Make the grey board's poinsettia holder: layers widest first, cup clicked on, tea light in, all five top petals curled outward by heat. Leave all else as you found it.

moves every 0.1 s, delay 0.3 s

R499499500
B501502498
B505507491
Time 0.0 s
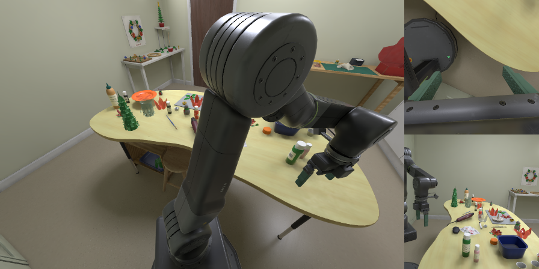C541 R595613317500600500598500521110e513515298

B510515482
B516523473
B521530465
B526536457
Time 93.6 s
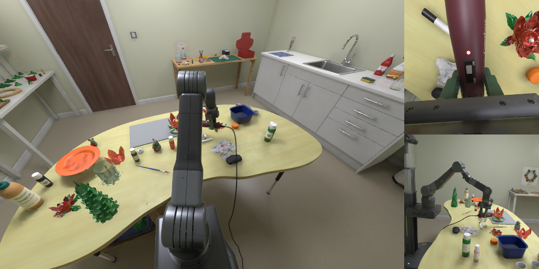C541 R518655444516598493541500591040e490552370

R514485484501499502500
R506486478501499502500
R499488467502498503500
R495489457502497505500
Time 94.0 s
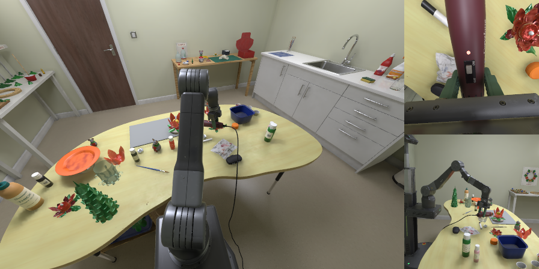C541 R523652441515599494540500591040e493548367

R492494451502496506500
R489501451502496507500
R485508452502496507500
R481512455502496507500
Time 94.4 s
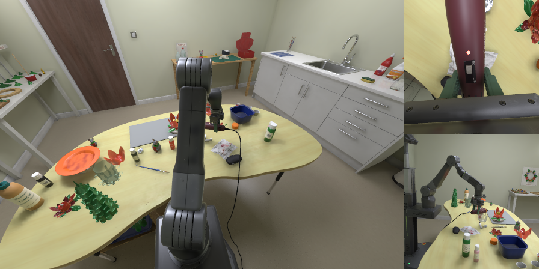C541 R522648424509600497537500593040e493536354

R475516459502497506500
R472519462502497506500
R470523466502497506500
R469525469502497506500
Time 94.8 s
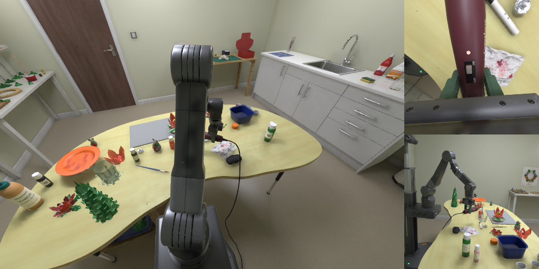C541 R514654405500600500532500595040e492528345

R469529473502497506500
R470532476501497505500
R474532480501497504500
R479530484501498504500
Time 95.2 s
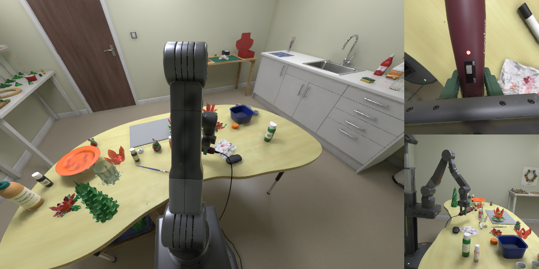C541 R501665392492600503527499596040e489528345

R488525491
R495520496
R499514499
R500509499
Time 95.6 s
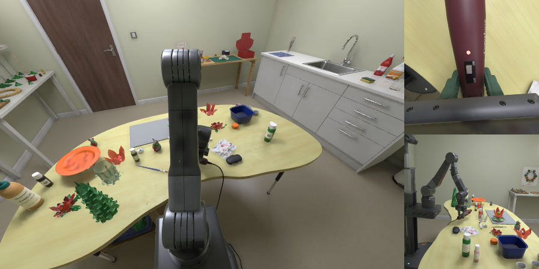C541 R492679386487599504525500597040e485534353

R500504499
hold
hold
hold
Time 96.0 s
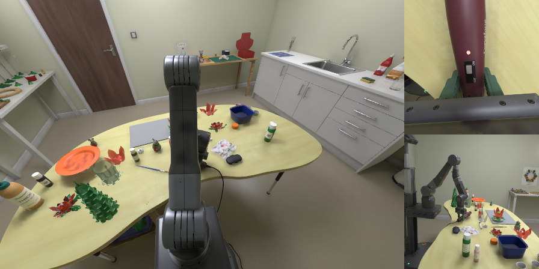C541 R492684385487599503525500597040e485538357

hold
hold
R500500500
hold
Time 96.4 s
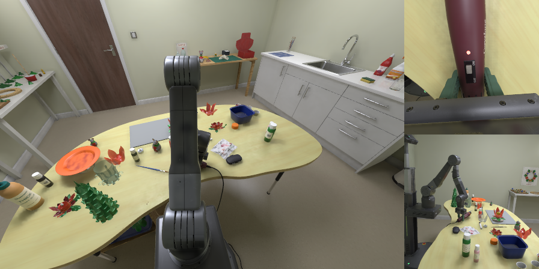C541 R492684385487599503525500597040e485538357

hold
hold
hold
hold
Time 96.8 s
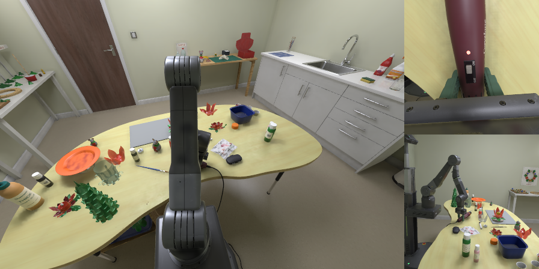C541 R492684386487599504525500597040e485538357

R499500499500500500524
hold
hold
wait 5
R501495499
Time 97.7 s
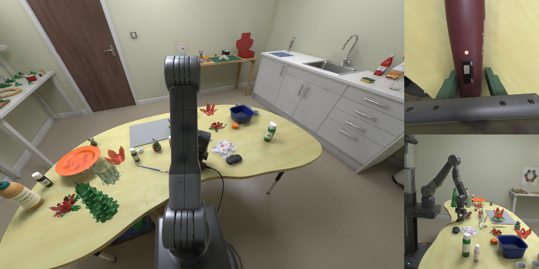C541 R492684385487599504525500597064e485538357

R503482499
R504472498
R503471498
R501476501500500500460
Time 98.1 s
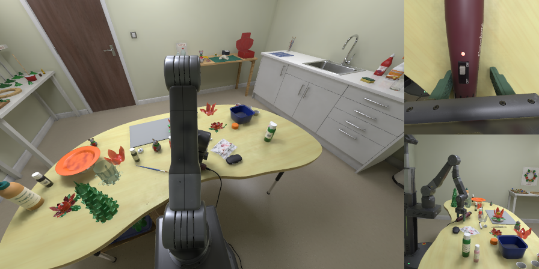C541 R493681385487599503525500597064e486536354

R497482510500499500460
R491485521500500500460
R485484532500500500460
R482481540500500500470
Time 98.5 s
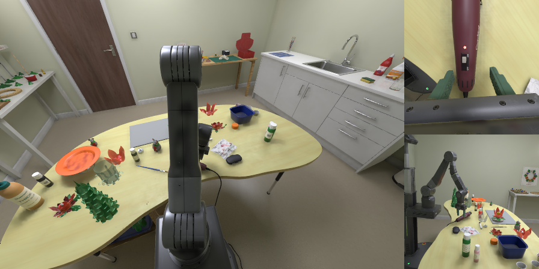C541 R493671387487599504525500597052e486529346

R480479543
R480479543
R480480544
R480480544
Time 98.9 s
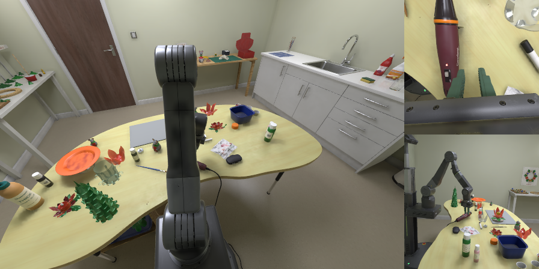C541 R486663403487599503525500597024e482530347

R480481544
R480481543
R480482544
R480483544
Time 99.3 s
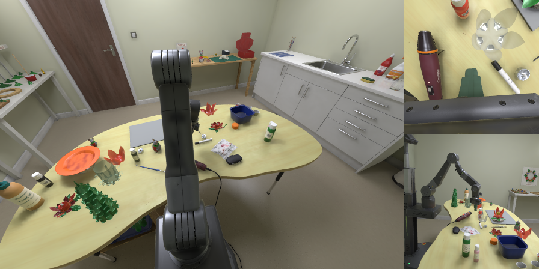C541 R477655422487599503525500597000e478534352

R480484545
R480485545
R481489543
R483494538
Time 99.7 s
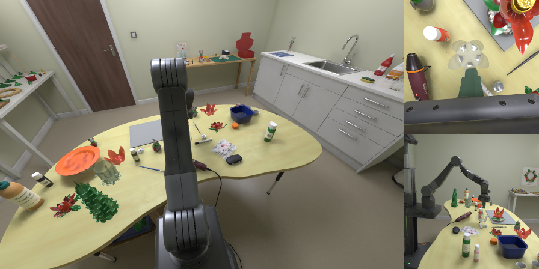C541 R468648442487599503525500597000e474542360

R488501526
R493506515
hold
R499500501
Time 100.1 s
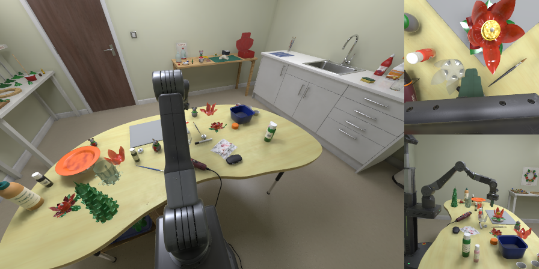C541 R461645457487599503525500597000e470553369

hold
hold
R500513499
R500527498
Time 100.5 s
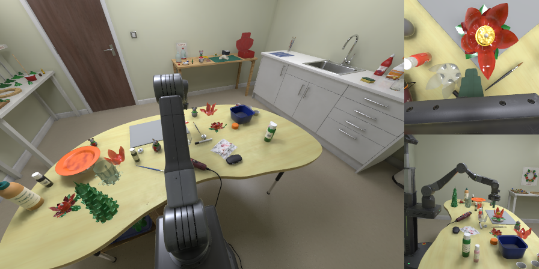C541 R461646459487599503525500597000e470554370

R499537498
R499537498
R500531499
R502521502
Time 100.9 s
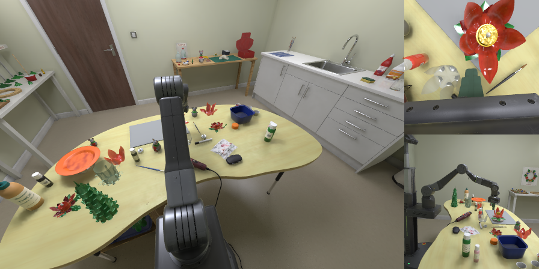C541 R460656459487599503525500597000e469558373

R508511509
R513503518
R513499525
R510499530
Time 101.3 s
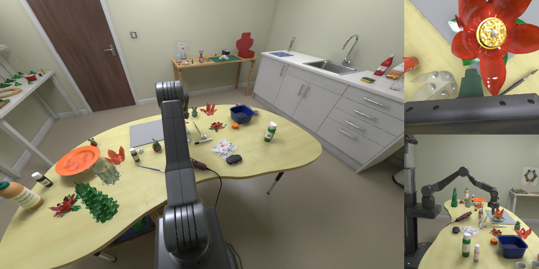C541 R462666461487599503525500597000e469564377

R504499532501500500500
R498499532504500500500
R490499532509500501500
R483499531514500502500
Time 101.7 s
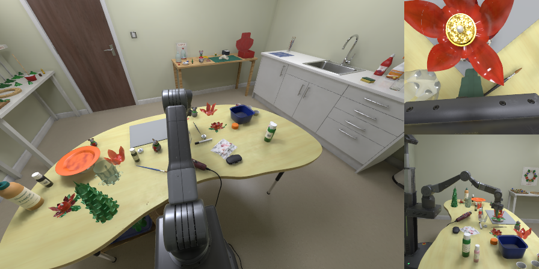C541 R465667473487599504525500597000e471577384

R477499526515500502500
R475498520513500502500
R478499513509500502500
R486497507505500502500
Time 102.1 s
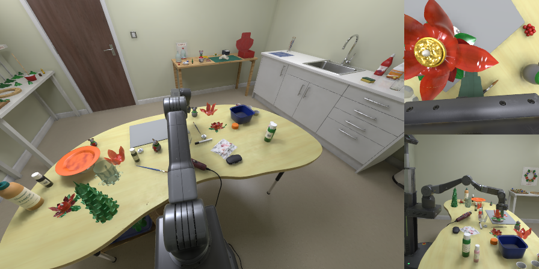C541 R459667486485597520525484596000e468583385

R496489501
R505477497
R506463496501500500500
R503454497
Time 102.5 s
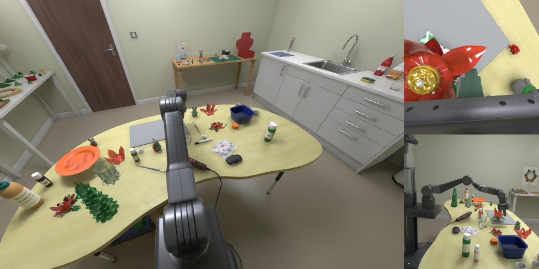C541 R453665490482594528525477594000e466583385

R500457492500500499500
R501466484496500499500
R501477471490500498500
R502486462485500498500
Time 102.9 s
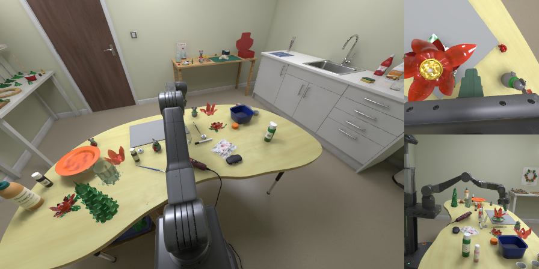C541 R454648489483594529525476594000e467573381

R502491461484500498500
R502493467486500498500
R501497480491500498500
R501499492
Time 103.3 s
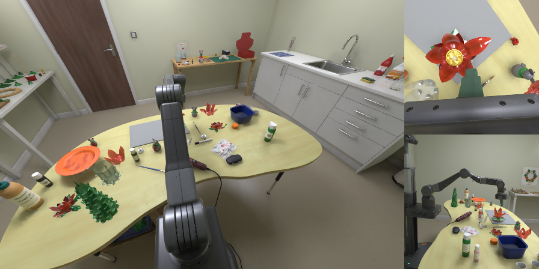C541 R455641475485598511525493597000e467565377

hold
hold
R500499499
hold
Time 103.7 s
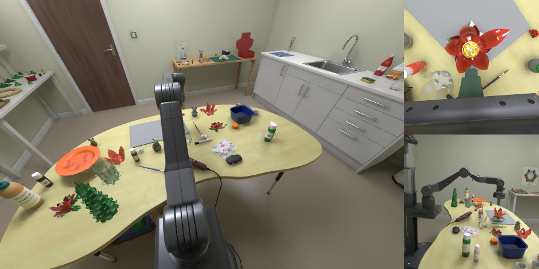C541 R455640470487599503525500597000e467565377

R503500492500500500540
R509503480500500500540
R515504468501500501540
R518506460501500501540
R520507455500500500537
R520508453
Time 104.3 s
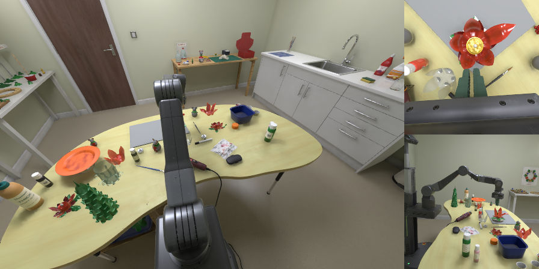C541 R459642463487599504525500597028e469556371

R521509454
R521509454
R521509454
R521509454
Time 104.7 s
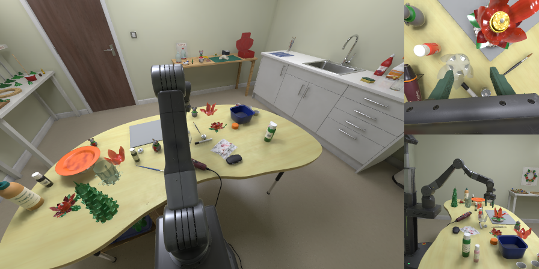C541 R467645444486599504525499597065e474542360

R521510454
R520511454
R520511455
R520511455
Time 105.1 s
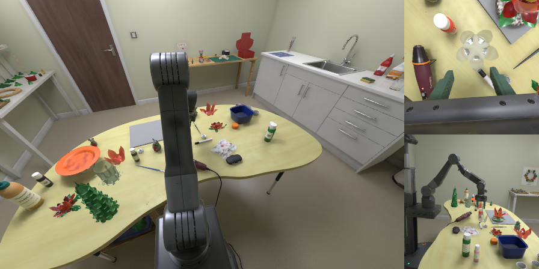C541 R477650425486599504525499597065e478533350

R520512455
R520514455
R520516456
R519518458
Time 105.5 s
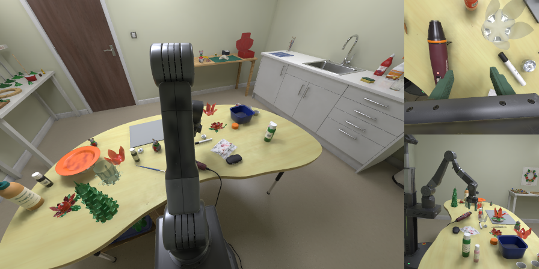C541 R485655405486599504525499597065e482527343

R516518465
R511518475
R505513486
R502506494
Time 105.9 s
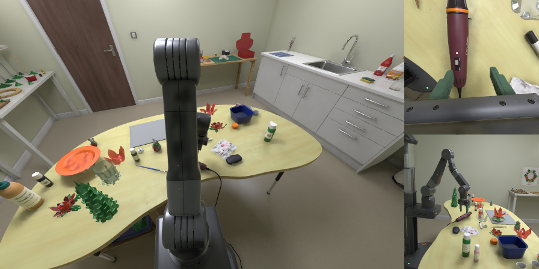C541 R493663389486599504525500597065e486525340

hold
hold
hold
R498507496500505500500
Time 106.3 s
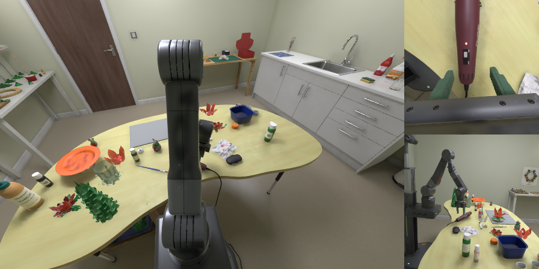C541 R495667385486599504525500597065e487526342

R496515492500510500500
R496520492500509500500
R496522495500506500500
R497522498
R497522499
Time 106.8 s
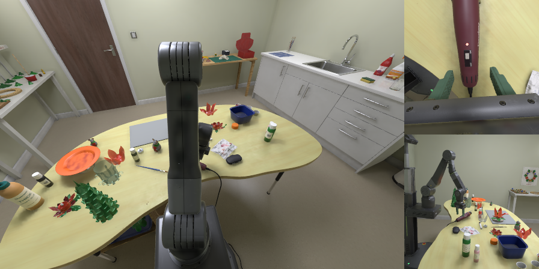C541 R494672383487599505534500594065e486529345

R497520500
R498517500
R499509500
hold
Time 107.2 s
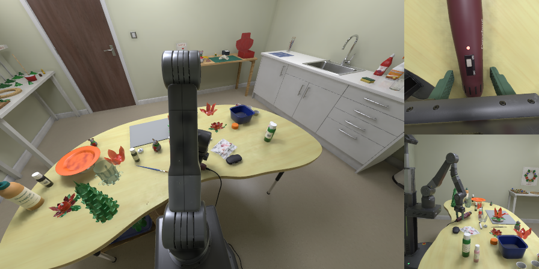C541 R492682382487599505536500593065e485535354

hold
R500499499500500500460
R500500499500500500460
R500500499500500500460
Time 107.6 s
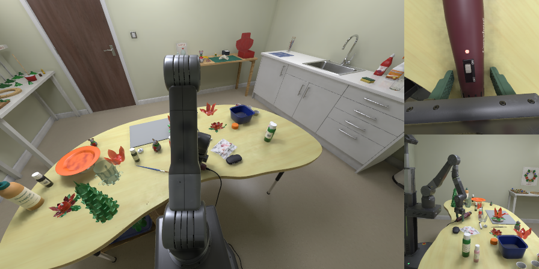C541 R492684383487599505536500593065e485537356

hold
R500499499500500500460
R500499499500500500490
R500499499500500500490
R500499499500500500490
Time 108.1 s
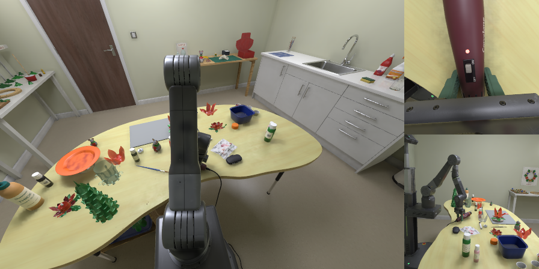C541 R492684383487599505537500593040e485537356

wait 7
R501484501
R504468505500499499500
R510457511500499498500
R516454517499499497500
R521454522499499497500
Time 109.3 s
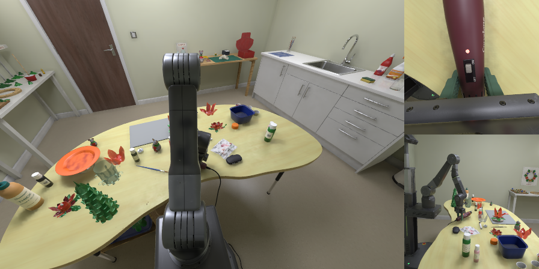C541 R493678384488599505536500593040e485533351

R522456526499498497500
R524461530499498496500
R525465534498498495500
R524470539498498494500
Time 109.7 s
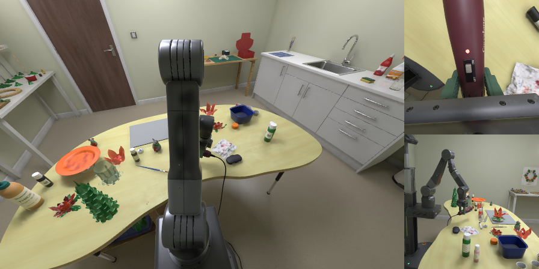C541 R501659393492600503534500594040e488525340

R522475542499497494500
R519480546499497494500
R516483548499497494500
R512489551499497494500
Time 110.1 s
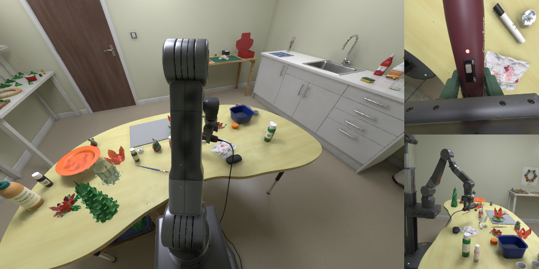C541 R511646409500600500531500595040e491527342

R508496552499497493500
R504508550499497494500
R501517546499497495500
R498521536500497496500
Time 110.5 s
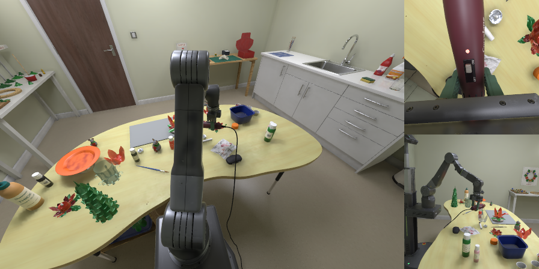C541 R517642431510599497527500596040e491537356

R493520525500498497500
R486517514
R482513507
R487506502
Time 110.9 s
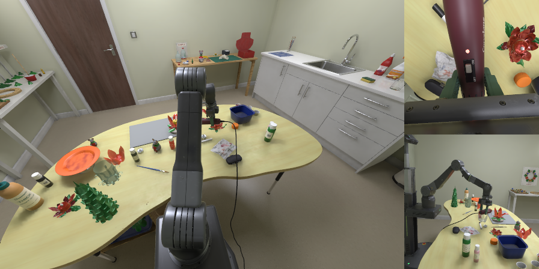C541 R516650447516599495524500597040e489551369

hold
hold
hold
hold
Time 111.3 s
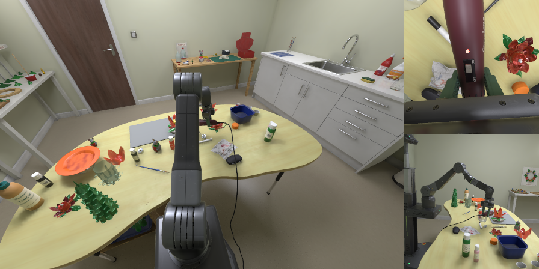C541 R512654449517598496524500597040e486554371

hold
hold
hold
hold
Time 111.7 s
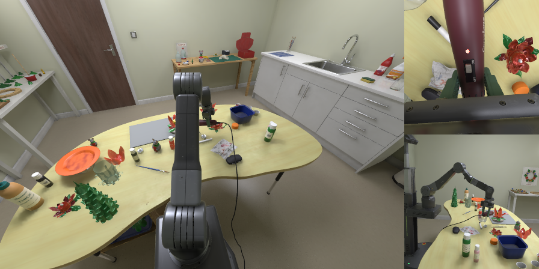C541 R512654449517598496524500597040e486553371

hold
hold
hold
hold
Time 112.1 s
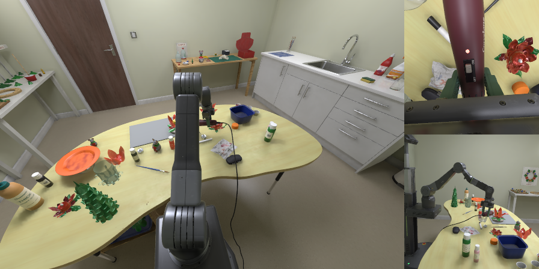C541 R512654449517598496524500597040e486553371

hold
hold
hold
R500498499
R501498499
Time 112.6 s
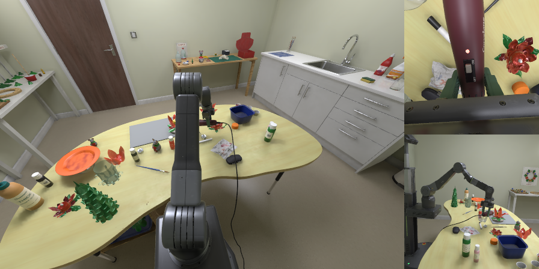C541 R512654449517598496524500597040e486553371

R501498498
R501499498
R502499498
R502499498
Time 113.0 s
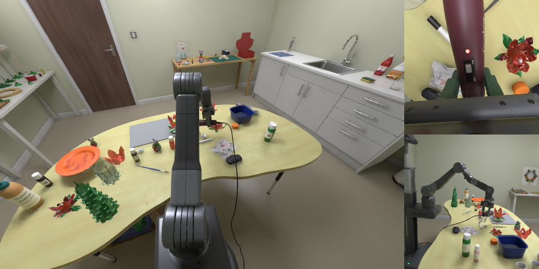C541 R512654449517598496524500597040e487553371

R502498498
R501498498
R502498498
R502499498
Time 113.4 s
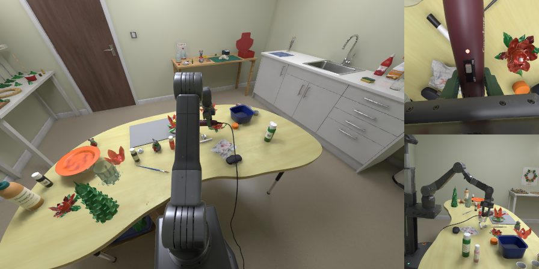C541 R513655449517598496524500597040e487553371

R502499498
R501499498
R501498498
R501498498
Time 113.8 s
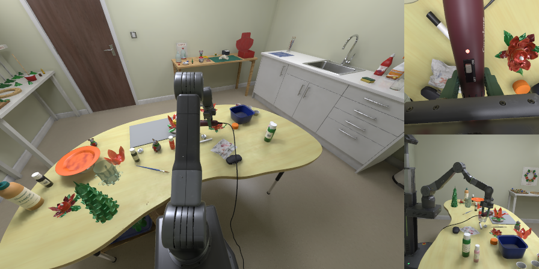C541 R514655448517598496524500597040e488553371

R501499498
R501499498
R501499498
R501499498
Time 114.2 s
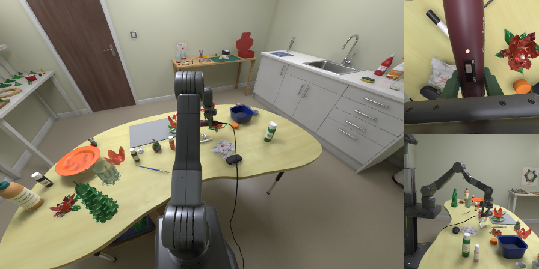C541 R515655448517598496524500597040e488553371

R500499498
R500499498
hold
R500499498
